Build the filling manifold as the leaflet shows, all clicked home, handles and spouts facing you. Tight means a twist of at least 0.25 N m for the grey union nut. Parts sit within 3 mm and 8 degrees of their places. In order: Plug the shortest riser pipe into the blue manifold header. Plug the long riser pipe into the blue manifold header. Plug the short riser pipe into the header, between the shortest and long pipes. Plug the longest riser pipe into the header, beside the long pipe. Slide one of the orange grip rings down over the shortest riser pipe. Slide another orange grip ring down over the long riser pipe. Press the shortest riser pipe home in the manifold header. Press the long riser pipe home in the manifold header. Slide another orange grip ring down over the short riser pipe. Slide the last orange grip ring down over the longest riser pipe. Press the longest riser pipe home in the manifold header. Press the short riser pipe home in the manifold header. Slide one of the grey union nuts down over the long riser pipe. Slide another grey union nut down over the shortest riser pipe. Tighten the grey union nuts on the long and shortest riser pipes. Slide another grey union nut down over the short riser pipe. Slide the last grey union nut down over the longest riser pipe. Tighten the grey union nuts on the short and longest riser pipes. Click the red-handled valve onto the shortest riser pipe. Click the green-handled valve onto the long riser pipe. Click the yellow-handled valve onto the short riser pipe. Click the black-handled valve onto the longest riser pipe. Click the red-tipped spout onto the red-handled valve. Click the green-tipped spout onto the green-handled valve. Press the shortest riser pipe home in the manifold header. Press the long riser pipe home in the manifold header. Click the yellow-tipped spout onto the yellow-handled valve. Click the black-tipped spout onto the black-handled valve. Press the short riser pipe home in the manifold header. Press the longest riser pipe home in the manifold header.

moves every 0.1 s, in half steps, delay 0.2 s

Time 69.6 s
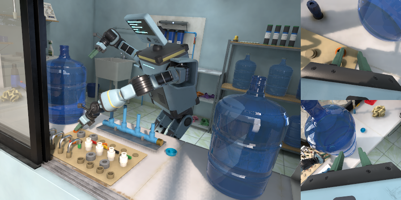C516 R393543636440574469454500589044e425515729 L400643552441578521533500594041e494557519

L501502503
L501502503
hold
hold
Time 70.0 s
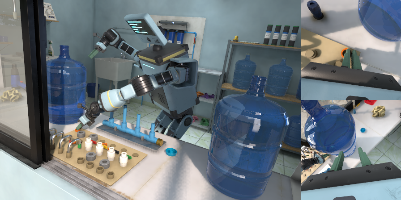C516 R393543636440574469454500589044e425515729 L400643552441578521533500594005e494557519

hold
hold
L502502501500500500536
hold
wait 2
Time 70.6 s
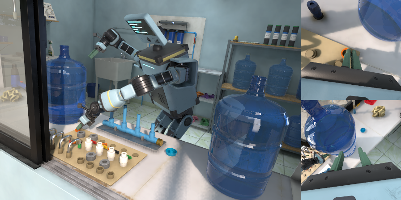C516 R393543636440574469454500589044e425515729 L400643552440577521533500594005e495557519

hold
hold
L498498499
L498492499
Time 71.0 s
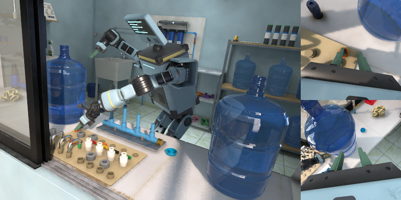C516 R393543636440574469454500589044e425515729 L401643552440578521533500594040e495557519

L498480499
L499466502
L500458500
L502460501
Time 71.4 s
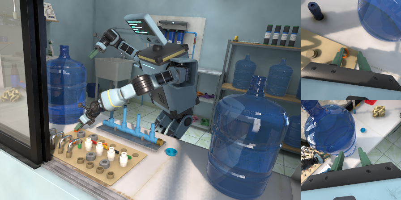C516 R393543636440574469454500589044e425515729 L400641552441578521533500594041e495556518

L500466500
L499476502e501480498
L500486500
hold
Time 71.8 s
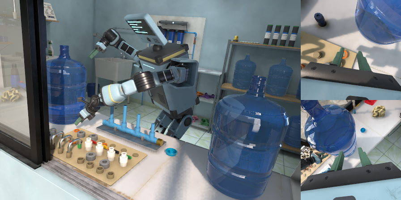C516 R393543636440574469454500589044e425515729 L400632552440578521533500594041e497551516

hold
L500500500
hold
hold
L498494499
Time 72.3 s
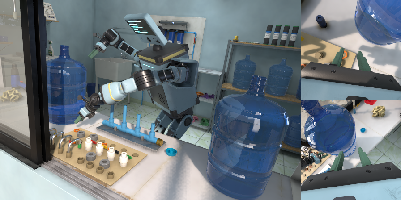C516 R393543636440574469454500589044e425515729 L400631552440578521533500594041e496549516

L499492497
hold
L501502498
L500508500
L500512500
